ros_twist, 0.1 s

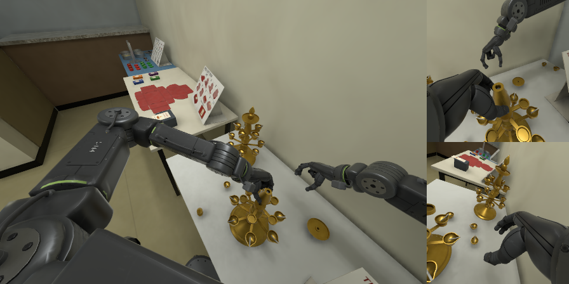R 482 -204 971, -11 23 -97, 91 42 0, 50, tips 13 8 105, 20 70 105, 5 70 105, -9 34 56, -18 33 50. L 359 -66 1007, -30 -38 -87, -78 63 -1, 18, tips 13 -18 104, 12 -60 105, 6 -37 53, -9 -36 47, -18 -36 43. Base. Camera 131 24 1441, 66 22 -72, 32 -95 0

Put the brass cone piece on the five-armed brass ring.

right_twist: {linear: {x: 0.000, y: 0.000, z: 0.000}, angular: {x: 0.00, y: 0.00, z: 0.00}}
right_gripper: {position: 0.050}
right_thumb: {thumb_x: 0.000, thumb_y: 0.000, thumb_z: 0.000}
right_index: {index_x: 0.000, index_y: 0.000, index_z: 0.000}
right_middle: {middle_x: 0.000, middle_y: 0.000, middle_z: 0.000}
right_ring: {ring_x: 0.000, ring_y: 0.000, ring_z: 0.000}
right_little: {little_x: 0.000, little_y: 0.000, little_z: 0.000}
left_twist: {linear: {x: 0.002, y: -0.001, z: -0.098}, angular: {x: 0.00, y: 0.00, z: 0.00}}
left_gripper: {position: 0.003}
left_thumb: {thumb_x: 0.000, thumb_y: 0.000, thumb_z: 0.000}
left_index: {index_x: 0.000, index_y: 0.000, index_z: 0.000}
left_middle: {middle_x: 0.000, middle_y: 0.000, middle_z: 0.000}
left_ring: {ring_x: 0.000, ring_y: 0.000, ring_z: 0.000}
left_little: {little_x: 0.000, little_y: 0.000, little_z: 0.000}
cmd_vel: {linear: {x: 0.000, y: 0.000}, angular: {z: 0.00}}
